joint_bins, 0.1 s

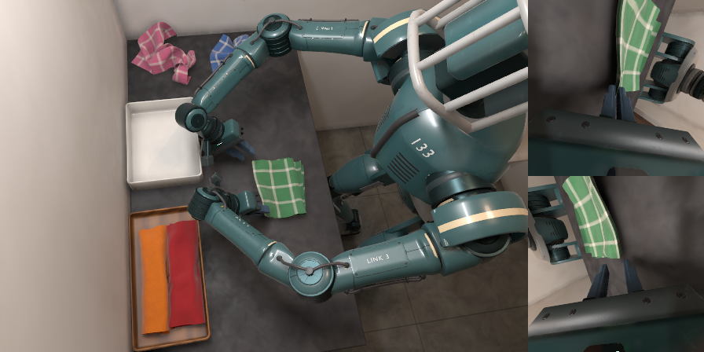R joints 72 29 -87 69 111 -103 -45, 420 -150 56, -63 15 -76, 77 1 -64, 27. L joints 74 7 -96 55 -61 100 -39, 396 17 41, -71 -9 -70, -70 -1 71, 5. Torso joints 325. Camera 511 372 1063, -12 -40 -91, -99 15 6

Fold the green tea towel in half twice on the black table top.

129 134 130 136 127 132 130 62 131 131 129 137 127 125 133 16 128
